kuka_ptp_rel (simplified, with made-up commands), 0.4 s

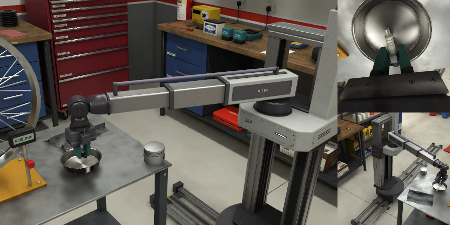R joints 21 200 200 0 -90 73, 795 -294 68, 0 0 -100, -100 8 0, 23. Torso joints 581. Base. Camera 1321 762 775, -60 -67 -43, -75 66 3

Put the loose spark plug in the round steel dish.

PTP_REL {A1 -0.09, A2 1.2, A3 1.2, A4 0.00, A5 0.01, A6 0.09}
GRIP(10.4)
